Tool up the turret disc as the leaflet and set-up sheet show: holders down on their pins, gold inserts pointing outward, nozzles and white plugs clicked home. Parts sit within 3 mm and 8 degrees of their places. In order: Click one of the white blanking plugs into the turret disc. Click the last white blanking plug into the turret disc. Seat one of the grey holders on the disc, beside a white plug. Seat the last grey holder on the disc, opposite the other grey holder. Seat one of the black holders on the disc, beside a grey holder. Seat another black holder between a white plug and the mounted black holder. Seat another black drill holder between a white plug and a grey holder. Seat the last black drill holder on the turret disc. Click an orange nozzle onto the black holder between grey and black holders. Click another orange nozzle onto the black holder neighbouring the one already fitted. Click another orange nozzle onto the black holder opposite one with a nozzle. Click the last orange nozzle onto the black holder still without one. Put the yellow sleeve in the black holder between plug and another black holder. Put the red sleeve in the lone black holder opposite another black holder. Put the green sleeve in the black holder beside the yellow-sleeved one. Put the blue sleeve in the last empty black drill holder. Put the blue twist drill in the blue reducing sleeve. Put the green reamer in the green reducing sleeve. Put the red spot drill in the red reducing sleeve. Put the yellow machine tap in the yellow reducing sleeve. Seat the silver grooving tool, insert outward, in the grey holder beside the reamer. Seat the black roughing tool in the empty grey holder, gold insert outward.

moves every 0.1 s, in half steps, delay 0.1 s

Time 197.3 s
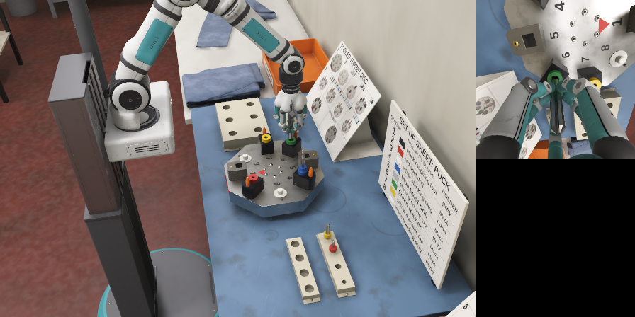C540 R528753588500600500444500583018t500485646i516495647m511514647r489514647l485495647e455621574

hold
R500498497
R499500494
hold
hold
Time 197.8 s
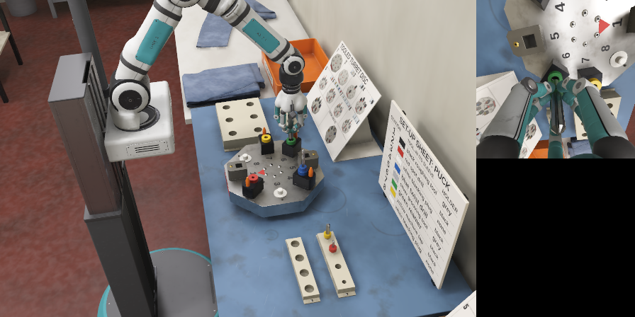C540 R528753587500600500444500583018t500485646i516495647m511514647r489514647l485495647e455621574

Rt500508496m483488489r517488488
hold
R500496497502500501500
R502498494502500504500
R503500492504500505500
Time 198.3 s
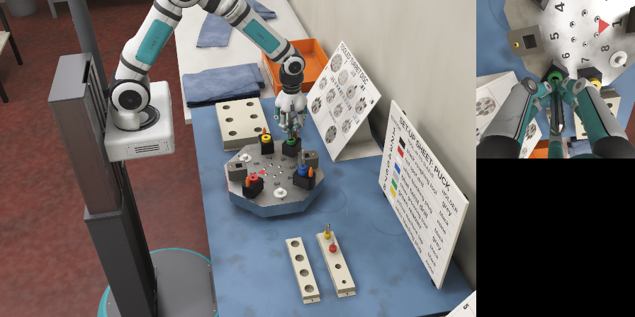C540 R528753587498600501444499583018t500485646i516495647m511514647r489514647l485495647e456621574

R501502496
R498504496
R497506498
R498508499
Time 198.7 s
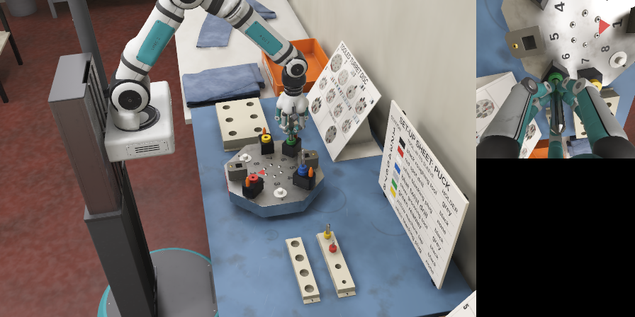C540 R529755587497600502444497583018t500485646i516495647m511514647r489514647l485495647e457622574

R498508499t500507496i486506492m482488488l515507491
R500508497
R498508496
R500508497
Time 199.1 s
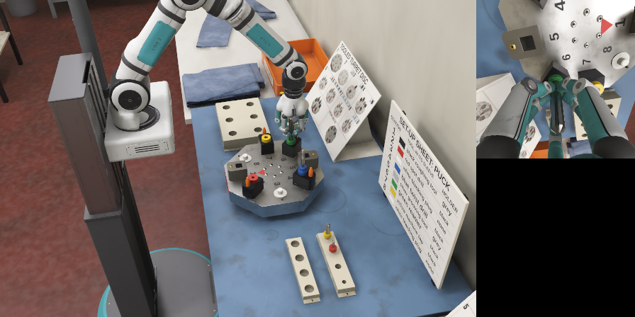C540 R529757587497600502444497583018t500485646i516495647m511514647r489514647l485495647e458623574

R498508499
R498508499
R497508498
R497508498r518488487
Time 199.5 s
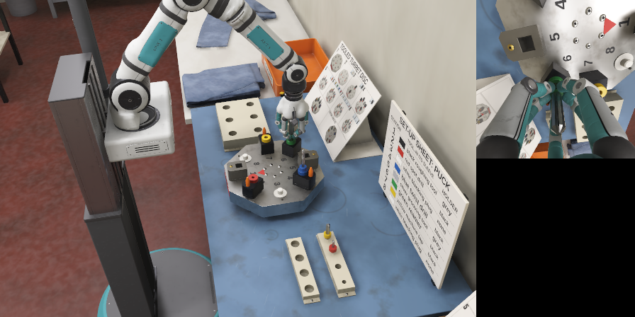C540 R529759587497600502444497583018t500485646i516495647m511514647r489514647l485495647e460624574

R497508498
R498508499
R500508497
R500506497
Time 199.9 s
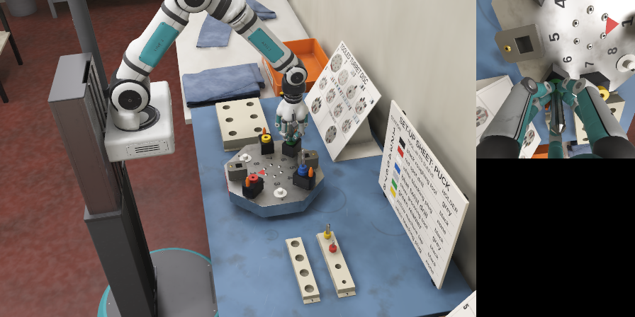C540 R529762587497600502444497583018t500485646i516495647m511514647r490514647l485495647e461625574

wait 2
Rt500503499i492503496m491492494r509492494l508504496
Rt500501500i499500500m499499500r501499500l501500500
R497500498t500499500i501500500m500501500r500501500l499500500
Rr500501500
R497500498t500499499i501500499m500501499l499500499
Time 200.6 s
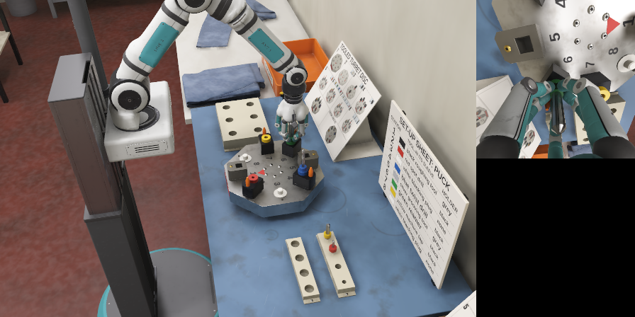C540 R529761587497600502444497583021t500484646i517495647m513516648r488515647l484495647e461625574

R497494498t500499499r500501499
R497474498t500495500i504499500m502503500r498503500l496499500
R500450497t500493501i506498500m503505500r496506499l492497500
R502418490500502500500m502504500r497505500
